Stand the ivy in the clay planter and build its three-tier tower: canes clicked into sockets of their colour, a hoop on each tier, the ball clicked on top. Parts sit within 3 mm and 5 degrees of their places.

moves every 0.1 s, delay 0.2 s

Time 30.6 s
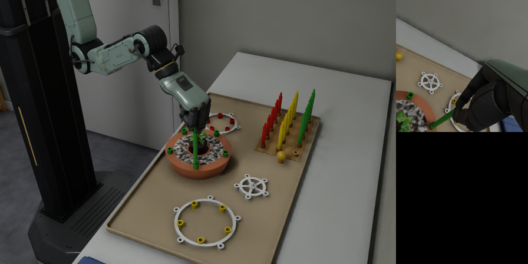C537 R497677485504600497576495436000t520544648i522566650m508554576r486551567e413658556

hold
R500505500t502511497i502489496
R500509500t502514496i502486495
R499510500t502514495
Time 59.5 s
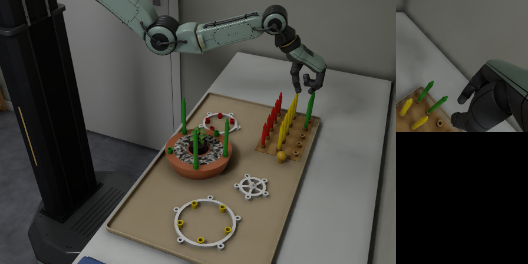C537 R587682544498600499599501485008t519537649i521576650m507552590r486548580e474640558

R503503501
hold
hold
R500508498501500499500
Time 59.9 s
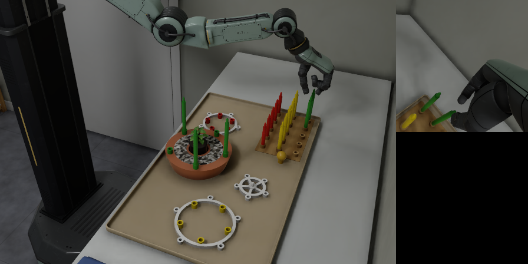C537 R593685548499600499599501489008t519537649i521576650m507552590r486548580e478635559

R501515498t500502500i500499500
R500516498500500499500t500501500i499500500
R500511499t500505499i500496499m500500499r500500499
R499507500t500501500i500499500m500501500r501500500
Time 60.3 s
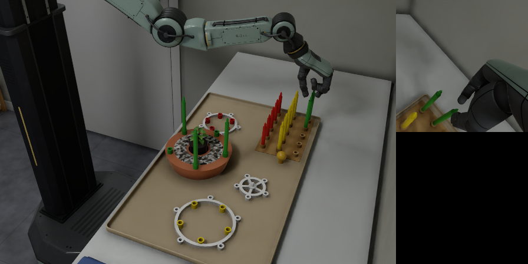C537 R593689548500600500599501489008t519537649i521576650m507552590r486548580e478636558

R500502500
Rt500503499i500498499m500500499r500500499
Rt500501500i500500501m501500500r499500500
Rt500504500i500497500m500500501
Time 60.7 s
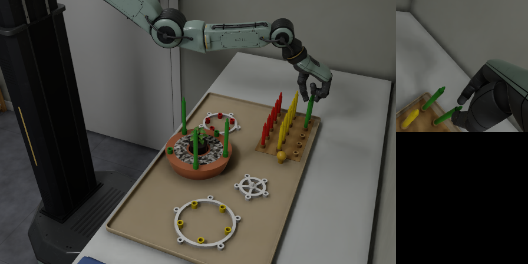C537 R593692548500600500599499489005t520540649i521575650m508553589r487548580e477636558

Ri500497501m500500501r500500501
Rt500504500i501495500
Rt500504500i501495500
Rt500504500i501494500
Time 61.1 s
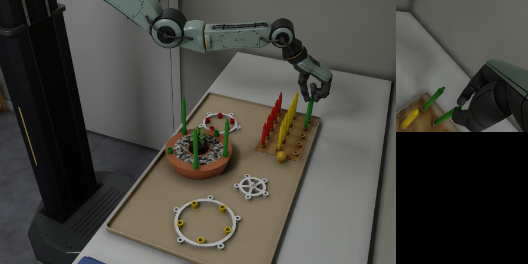C537 R593692548501600500599499489000t520543649i521572650m508553590r486548580e477636558

Rt500501499i500498499
Rt500504498i500495498m500500498r500500498
R500500500t501506497i501494497m500499496r500500496
R500497500t501508498i501493498
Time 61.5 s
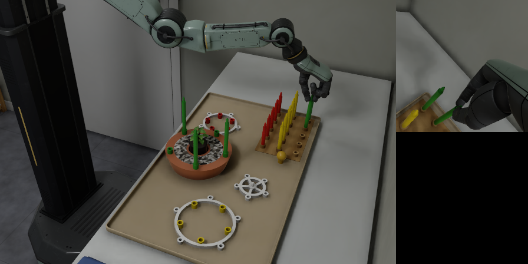C537 R593692548501600500599499489000t520545649i522569651m508553590r486548580e477636558

R500493500m500500496r500500496
R499490500m500500496r500500497
R500487500m500500496r500500497
R500484500m500500496r500501497
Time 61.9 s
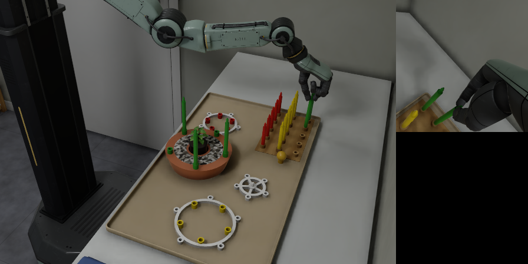C537 R593691548501600500599499489000t520546648i522568650m508552585r487548575e477636558

R500482500
R500489500t501506498m500500496r500501497
R500496500
Rm500501497r500501497
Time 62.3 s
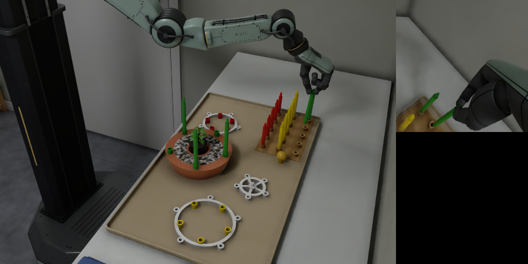C537 R593684548501600500599499489000t520546648i522568650m508552580r486549572e477636558

hold
R500497499
R499484497m500501499r500501499
R498469494500501500500
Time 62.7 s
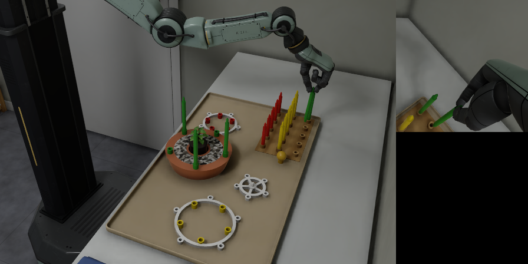C537 R593683548501600500599499489000t520546648i522568650m508553577r486550568e478636558

R498456491500503500500
R495451488500503500500
R486452486500503500500
R476458485500504500500
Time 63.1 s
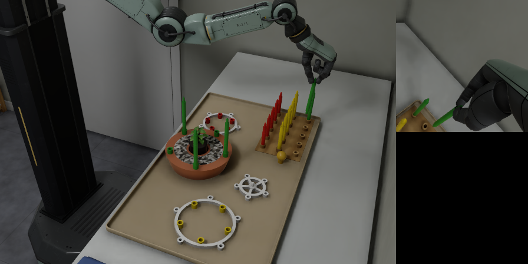C537 R593671545501600500599499487000t520546648i522568650m508554576r486551567e479634557

R465473485501504500500
R456488486501504500500
R451499487500503500500
R448506487500503501500
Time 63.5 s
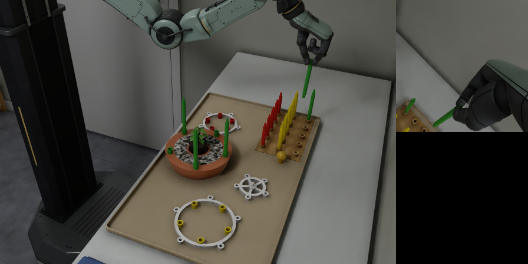C537 R583653539503600500598497481000t520546648i522568650m508554576r486551567e476637554

R447510488500503501500
R447512488500503501500
R447512488500503501500
R448512489501503501500
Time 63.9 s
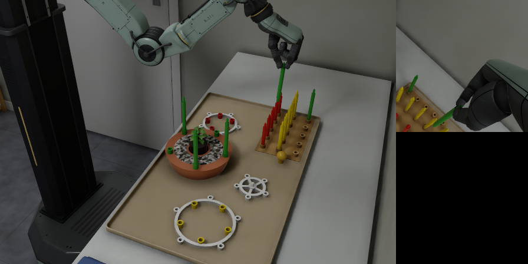C537 R560654533504600500597496476000t520546648i522568650m508554576r486551567e462651553

R448513489501502501500
R448515488500502500500
R449517489500504500500
R452520491500506501500
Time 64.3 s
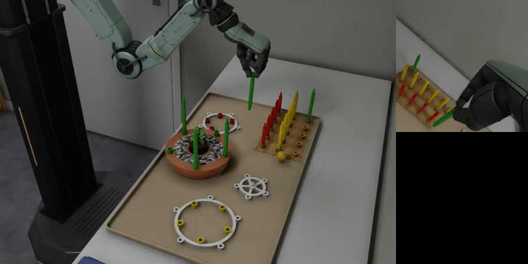C537 R537659528505600500596495472000t520546648i522568650m508554576r486551567e445662553

R464523494500505501500
R479524497500503501500
R490517498500502501500
hold
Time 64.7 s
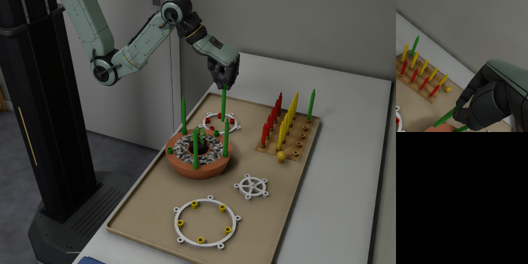C537 R517667524506600499594494465000t520546648i522568650m508554576r486551567e426669557

hold
hold
R498506503
R497510505
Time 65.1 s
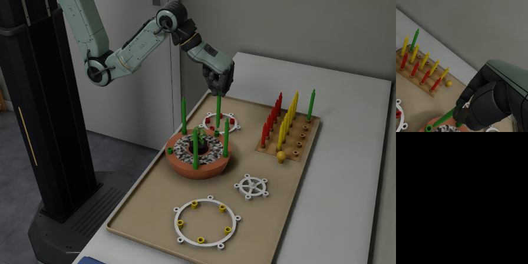C537 R515671523506600499593495464000t520546648i522568650m508554576r486551567e422671558

R498511504500500499500
R499509501
R499508500
R500507500
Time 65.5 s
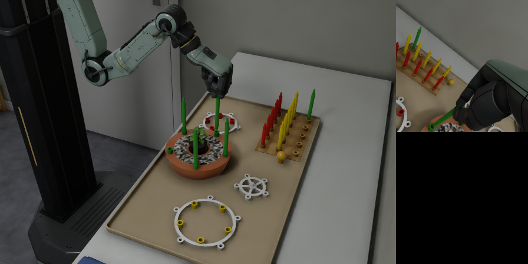C537 R514675525506600499593494464000t520546648i522568650m508554576r486551567e419672560

R500504500
hold
hold
R500504500t501508497i501492497
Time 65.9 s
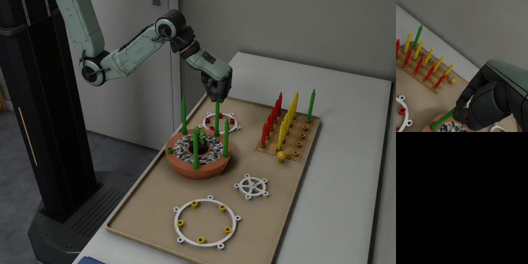C537 R514678525506600499593494464000t520546648i522568650m508554576r486551567e417672561

R500509500t502513496i502487495r500500501
R500510500t502514495i502486495
R499510500
R499513500r500500499
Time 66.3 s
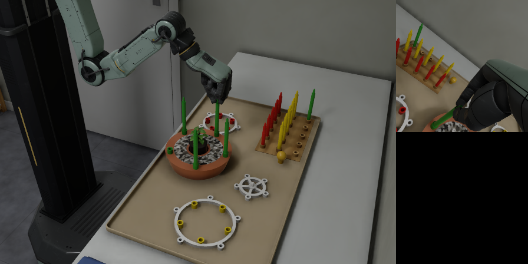C537 R514679525506600499593494464000t520546648i522567650m508554576r486551567e416672562

R499516500
R499516500t501508498i501490497r500501500
Rt501503499i501495498m500499502r500499502
R500510500m500499504r500499504
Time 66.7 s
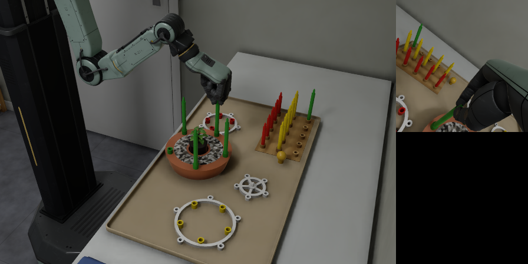C537 R514680525508600499593492464000t519547647i522568650m508554576r486551567e415672562

R500505500m500499505r500498504
R501500500
R500496500t501504499m500500503r500499502
R500496500t501505499
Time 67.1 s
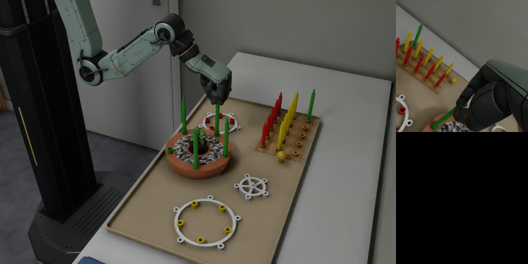C537 R514680525507600499593493464000t519547647i522568650m508553580r486550571e415672562

Rt501507498i501493498
Rt501508498i501492498m500500499r500501500
Rt501509498i501491498m500500498r500501499
Rt501507498i501493498
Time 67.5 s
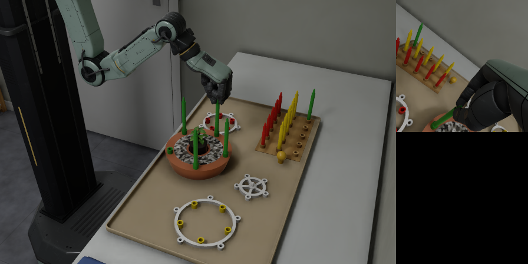C537 R514679524506600499593494464000t519546648i522568650m508553583r486549573e416672561

R500500500t500502499i500498499m500500501r500499500
R499501500t500500499i500501500r500499501
R499501500t500499500
Rt500499500i500501500
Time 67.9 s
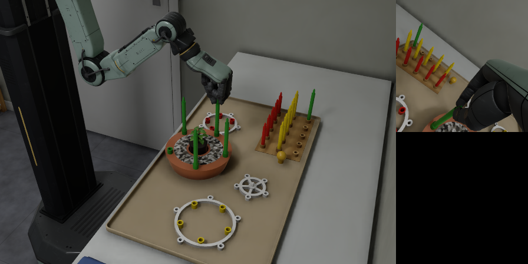C537 R514679524506600499593494464000t519545648i522568650m508553582r486550572e416672561

Rt500499500i500501499
Rt500497500i500503499
R500499500t500494500i499507500m500500502r500500502
R501497502t500494500m500500503r500499504
R504492511i499503501r500499505
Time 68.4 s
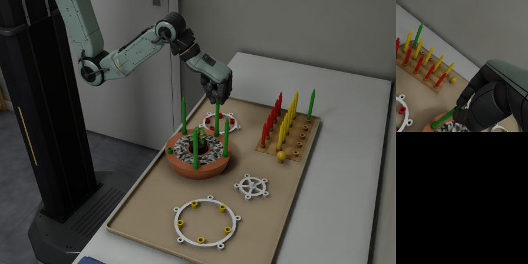C537 R514679524506600499593494464000t519543648i522570649m508553582r486549573e416672561

R509489521t501498500m500500503
R515496534r500500502
R519506544500499501500t500499501m500500503
R524511546r500500501
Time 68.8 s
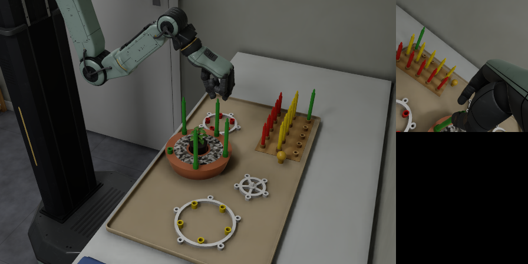C537 R516676529506600499593494464008t519538648i521576650m508553586r487548578e418672562

R529510542500500501500m500500502
R536506535501499501500
R544502527501498500500
R549499518500497500500
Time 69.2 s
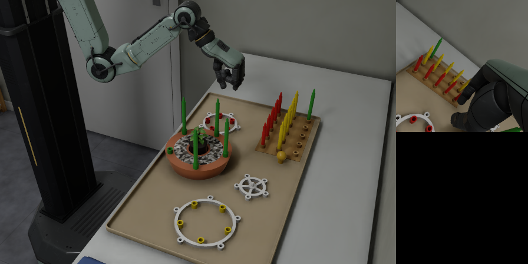C537 R526680549504600499593495464008t519537649i521575650m508553589r487548579e423671566

R551496511500497500500
R553493505501497500500
R553492500501497500500
R553492498500496500500
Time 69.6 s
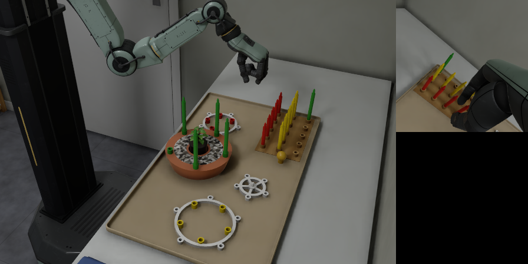C537 R547680558503600499595497468008t519537649i521575650m508553589r487548579e440665568

R553494499500496500500
R550496499500496499500
R547499499500495499500
R540503499500493499500
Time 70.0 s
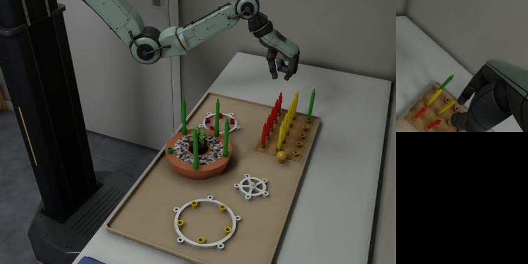C537 R571677559501600500596499473008t519537649i521575650m508553589r487548579e461653567

R533508498500491499500
R529511498501490499500
R525513498501491499500
R519516498500493499500
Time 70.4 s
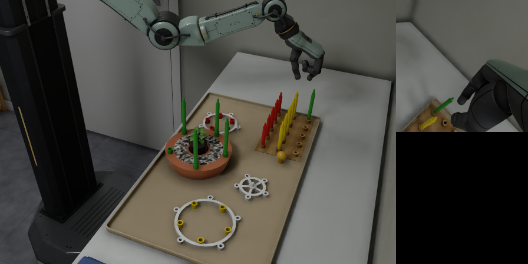C537 R589679560500600500599500484008t519537649i521575650m508553589r487548579e475640565

R512514498500495499500
R505506498
hold
hold
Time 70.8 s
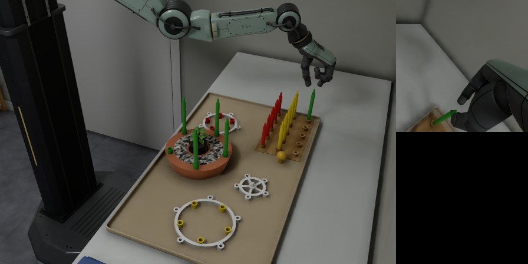C537 R598685560499600500600501495008t519537649i521575650m508553589r487548579e482631563

hold
hold
R500508499
R500514498t500502500i500499500
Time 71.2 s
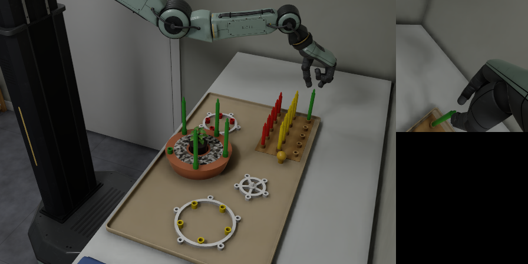C537 R598685560500600500600500495008t519537649i521575650m508553589r487548579e482631563

R500515498t501506499i501495499m500499499r500500499
R500511499t500502500i500498500m500499500r500500501
R499506500r500500501
R500502500
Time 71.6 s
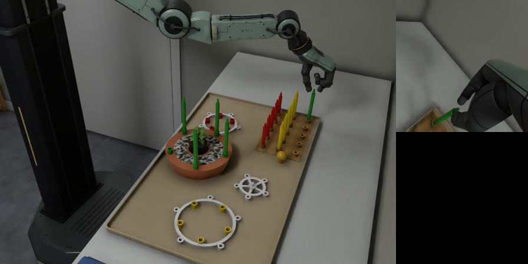C537 R598690559500600500600500495005t520539649i521574650m508553589r487548579e482631563

R500500500
Rt500502500i500497500
Rt500506500i501494500
Ri501494500
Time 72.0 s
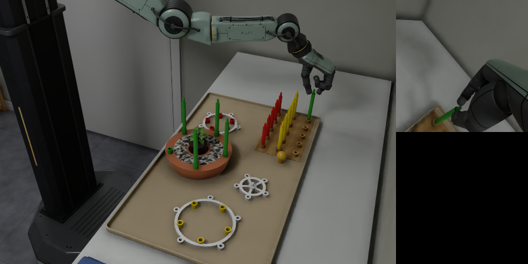C537 R598692559500600500600500495004t520539649i521573650m508552589r487548580e482631563

Rt500506500i501494500
Rt500502499i500497499
Rt500505498i501494498m500500499r500500498
R500500500t501508497i502492497m500499496r500500496
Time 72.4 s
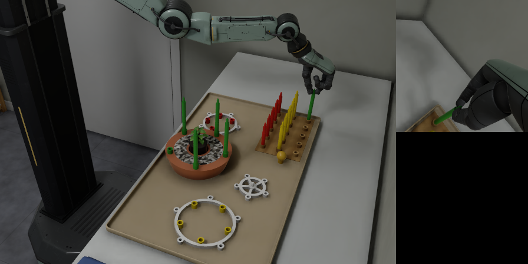C537 R598692559500600500600500495000t520544649i522568651m508552589r487548580e482631563

R500497500i501492497
R500494500t501509497m500500496r500500496
R500490500m500500496r500500497
R500486500t501508498m500500496r500500497
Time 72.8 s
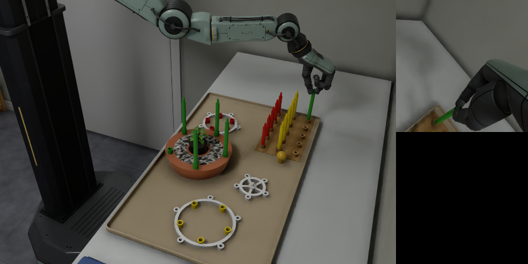C537 R598691559500600500600500495000t519545649i522567650m508551586r487548577e482631563

R500483500499500501500m500500496r500501497
R500483500
R500489500500500500500m500500496r500501497
R500496500
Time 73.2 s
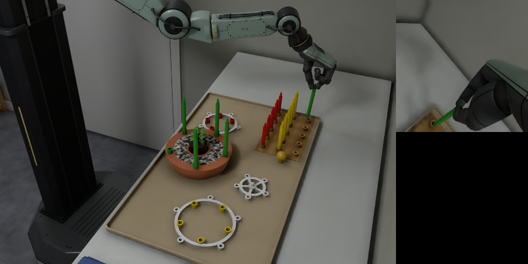C537 R598686559500600500600500495000t519545649i522567650m508552581r487549573e482631563

Rt502508498m500501497r500501497
hold
R499498499
R496485495m500502499r500502499
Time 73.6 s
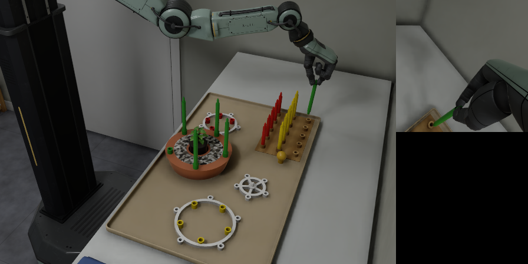C537 R598683559500600500600500495000t519545649i522567650m508552577r486550569e482630563

R493471489
R490461484500499499500
R486456480501498499500
R480457478
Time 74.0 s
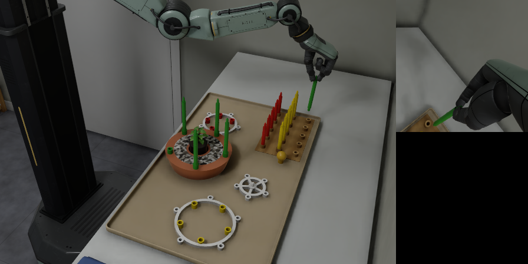C537 R597676557500600499600500495000t519546649i522567650m508554576r486552567e481631562

R475461476500499500500
R467469475500502500500
R460478473500505501500
R456488473500507501500
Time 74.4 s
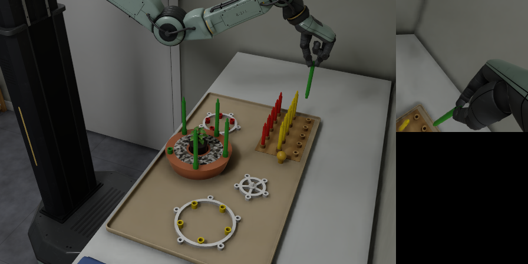C537 R588658547503600500600497497000t519546649i522567650m508554576r486552567e478634556

R454494474500508501500
R453499475500508501500
R452502476500507501500
R452503476501507501500
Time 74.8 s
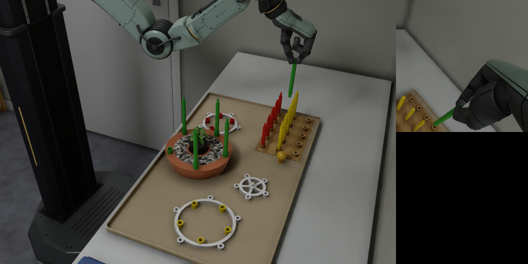C537 R570651535503600500599497487000t519546649i522567650m508554576r486552567e469644552

R452502476501508501500
R451502476500508502500
R451503476500507502500
R452503476500507501500
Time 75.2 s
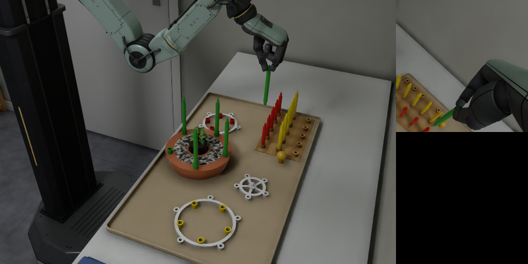C537 R548651525504600500597496475000t519546649i522567650m508554576r486552567e456654549

R452502475500508501500
R452502475500508501500
R452503476500508501500
R452503476500508501500
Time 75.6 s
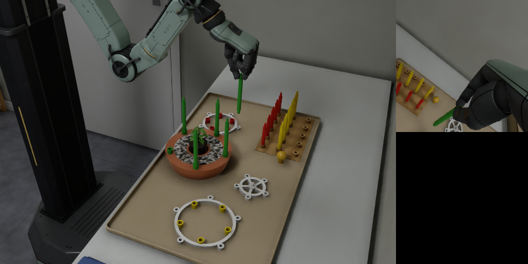C537 R527652514504600499593496464000t519546649i522567650m508554576r486552567e444660546

R452502476500507501500
R451503476500507501500
R451505477500508501500
R451509481500508501500
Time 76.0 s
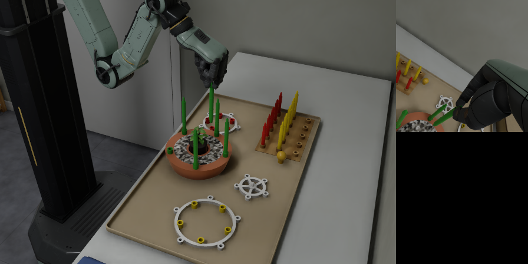C537 R506653503505600499589496454000t519546649i522567650m508554576r486552567e432665544

R453515488500506501500
R465525503500499501500
R478534516500492501500
R489533517500492501500
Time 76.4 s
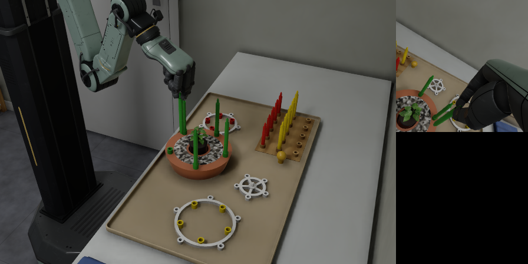C537 R484657495505600499583495444000t519546649i522567650m508554576r486552567e419669547

R496526511500495500500
R499514505
R500505501t503508498
R500501500
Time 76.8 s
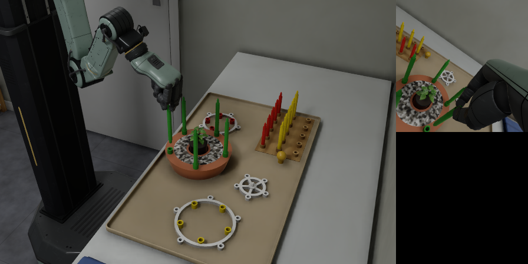C537 R478670501504600499588496453000t519546649i522567650m508554576r486552567e407673559

hold
R500500501
R499505502
R498509504500500501500
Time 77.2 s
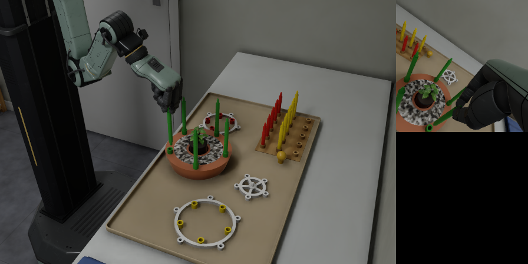C537 R478671501504600499588496453000t520546649i522567650m508554576r486552567e406673560

R498510503
R499509502
R500508501
R500506500
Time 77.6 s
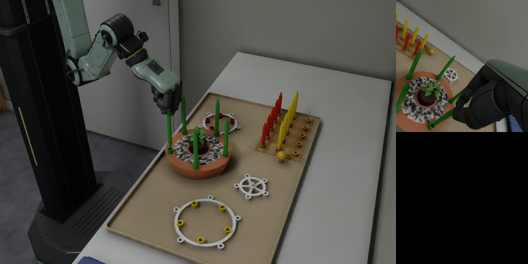C537 R477675502503600499588497453000t520546649i522567650m508554576r486552567e404674563

R500504500
hold
hold
hold
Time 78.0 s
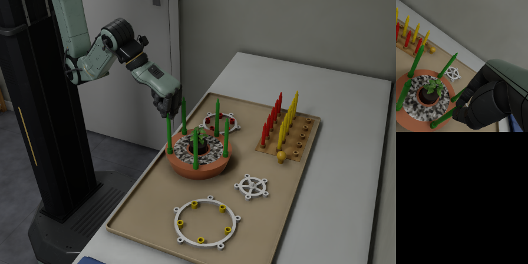C537 R477677503503600499588497453000t520546649i522567650m508554576r486552567e403674565

R500504500t502512496i502488496m500499501r500499501
R500508500t503515495i503485495
R499509500
R499509500t503515495m500500499r500500499
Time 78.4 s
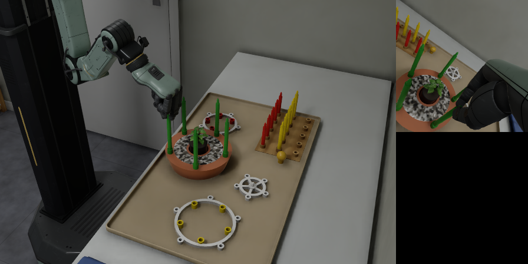C537 R477679503503600499588497453000t520546649i522567650m508554576r486552568e402674565

R499512500
R499515500t501514495i502484494
hold
R500513501t501510497i501489496m500500501r500500501
